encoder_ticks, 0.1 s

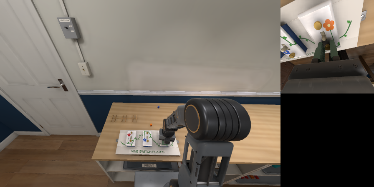R joints 1 14 140 0 25 7, 351 -4 72, 1 0 -100, -14 -99 0, 18. Torso joints 488. Base. Camera 27 167 730, 80 0 -60, 1 -100 0
2056,2209,3643,2044,2337,2133,18,488,0,0,2048

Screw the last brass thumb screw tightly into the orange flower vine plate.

2056,2209,3643,2045,2337,2133,1,488,0,0,2048
